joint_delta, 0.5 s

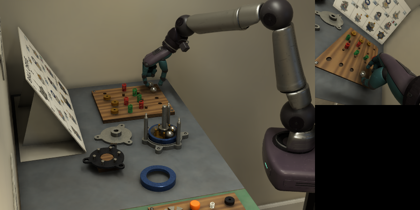R joints 16 19 -18 91 42 51 -68, 549 -177 40, 0 0 -100, 97 26 0, 19, tips 15 23 124, 15 71 125, 7 43 74, -10 40 66, -21 39 60. Torso joints 493. Base. Camera 454 1466 844, 4 -88 -48, -100 -6 3

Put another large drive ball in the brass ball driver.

R508513511524521470469501t500499500i500501500m500500500r500500500l501500499 B500500500
